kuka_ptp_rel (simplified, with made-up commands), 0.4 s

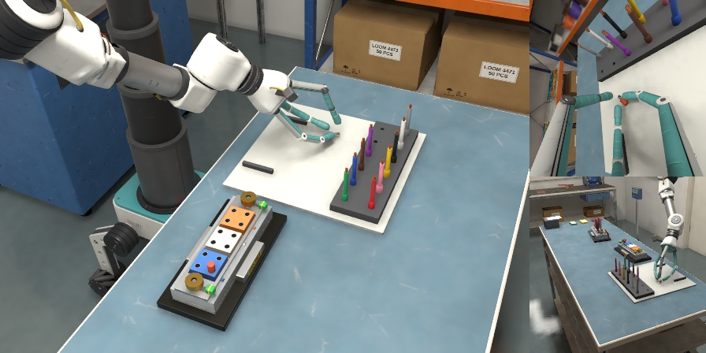R joints 55 49 -115 101 -28 -26 -82, 523 -59 37, 57 48 -67, -51 -43 -74, 21, tips 0 -17 200, 14 8 199, -14 9 200. Torso joints 512. Base. Camera 868 -935 754, -37 64 -67, 89 46 -5

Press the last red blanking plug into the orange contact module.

PTP_REL {A1 -2.22, A2 -0.95, A3 1.59, A4 -2.70, A5 -1.98, A6 1.13, A7 1.13}
GRIP(21.2)
